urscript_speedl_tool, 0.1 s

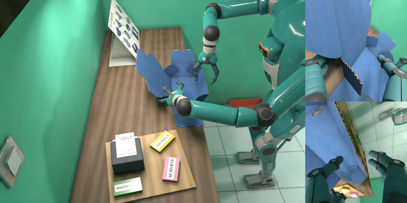R 216 834 1052, -10 97 -23, 96 3 -29, 62, tips 0 -40 146, 12 39 147, -12 39 146. L 33 834 968, -24 39 89, 74 -52 42, 104, tips 0 61 145, 12 -60 147, -12 -60 147. Base. Camera 907, -4 68 73, 100 6 0

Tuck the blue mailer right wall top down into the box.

speedl(in_tool([0.006, -0.097, 0.163, 0.00, 0.00, 0.00]), a=5) # right
rq_move(129) # right
set_thumb([0.000, 0.000, 0.000]) # right
set_index([0.000, 0.000, 0.000]) # right
set_middle([0.000, 0.000, 0.000]) # right
speedl(in_tool([0.000, 0.000, 0.000, 0.00, 0.00, 0.00]), a=5) # left
rq_move(45) # left
set_thumb([0.000, 0.000, 0.000]) # left
set_index([0.000, 0.000, 0.000]) # left
set_middle([0.000, 0.000, 0.000]) # left
set_base([0.000, 0.000, 0.00])
